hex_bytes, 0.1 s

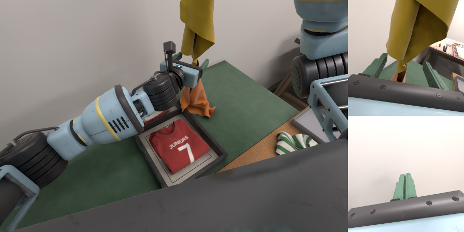R 81 -38 488, -54 11 83, 84 1 55, 2. L 62 302 473, 46 11 88, 89 0 -46, 84. Base. Head -15 52. Camera 1398, 0 79 61, 100 0 0

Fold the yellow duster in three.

800800800800800800FF28037D08537897FE80F3D8800800800800800
